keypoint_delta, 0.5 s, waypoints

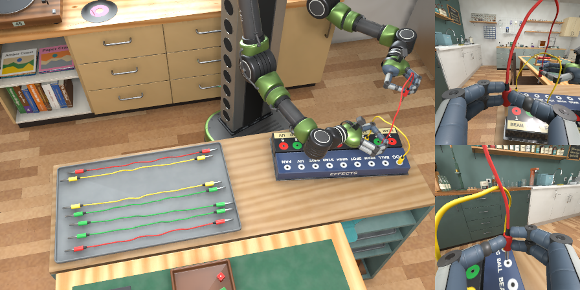R 534 1104 816, 98 14 -16, -15 -6 -99, 4, tips 0 -10 126, 12 11 131, -12 11 131. L 636 1074 997, 13 9 -99, -99 6 -12, 4, tips 0 9 126, 12 -11 131, -12 -12 131. Base. Camera 1269, 0 81 59, 100 0 0

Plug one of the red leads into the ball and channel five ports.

R536548497498505497500503506t500511493i500488493m500487493 L500500500505500501496500500t500484488i500516490m500518490 B500500500
